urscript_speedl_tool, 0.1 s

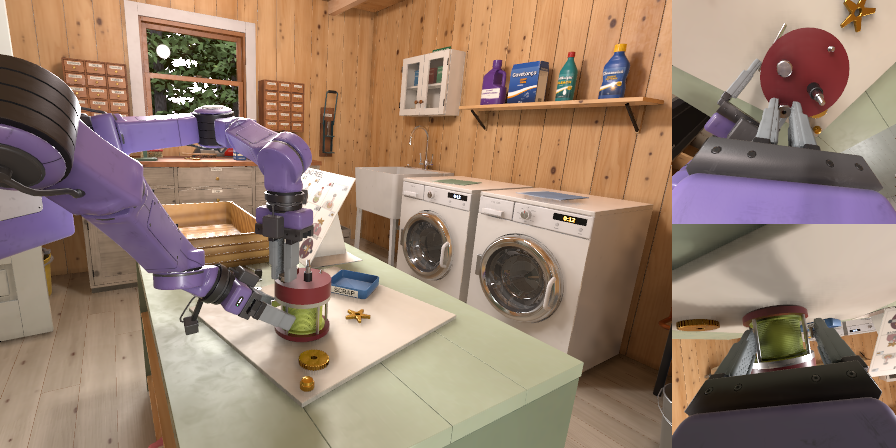R -102 342 681, 70 56 44, -53 0 85, 80. L -87 256 667, 0 100 0, 90 0 -43, 18. Base. Camera 394, 1 23 97, 100 -4 0

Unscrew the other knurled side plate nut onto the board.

speedl(in_tool([0.000, 0.000, 0.000, 0.00, 0.00, 0.00]), a=5) # right
rq_move(63) # right
speedl(in_tool([0.000, 0.000, 0.000, 0.00, 0.00, -2.15]), a=5) # left
rq_move(255) # left
set_base([0.000, 0.000, 0.00])
